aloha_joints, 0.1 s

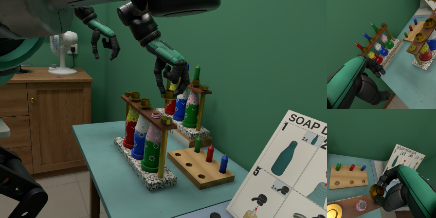R joints 115 56 -108 127 67 -103 119, 433 -234 272, 1 -2 -100, 60 -80 2, 21, tips 15 29 124, 23 65 125, 6 65 125, -10 43 56, -22 41 51. L joints 119 66 -107 116 94 -54 12, 477 170 306, 1 0 -100, -77 64 -1, 39, tips 15 -20 125, 24 -74 125, 6 -74 125, -10 -41 66, -22 -39 59. Torso joints 297. Base. Camera -54 -694 435, 68 67 -31, 72 -69 9
[2.079, 1.149, -1.876, 2.031, 1.636, -0.936, 0.202, 0.41, 0.015, -0.020, 0.125, 0.024, -0.074, 0.125, 0.006, -0.074, 0.125, -0.010, -0.041, 0.066, -0.022, -0.039, 0.059, 2.016, 0.979, -1.877, 2.212, 1.166, -1.804, 2.085, 0.22, 0.015, 0.029, 0.124, 0.023, 0.065, 0.125, 0.006, 0.065, 0.125, -0.010, 0.043, 0.056, -0.022, 0.041, 0.051, 0.297, 0.000, 0.000, 0.000]

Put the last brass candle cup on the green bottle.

[2.081, 1.149, -1.874, 2.031, 1.636, -0.938, 0.202, 0.41, 0.015, -0.019, 0.125, 0.024, -0.074, 0.126, 0.006, -0.074, 0.125, -0.010, -0.041, 0.066, -0.021, -0.039, 0.059, 2.031, 0.970, -1.899, 2.268, 1.168, -1.772, 2.092, 0.06, 0.015, 0.042, 0.121, 0.022, 0.060, 0.123, 0.006, 0.059, 0.123, -0.011, 0.043, 0.056, -0.022, 0.041, 0.051, 0.296, 0.000, 0.000, 0.000]
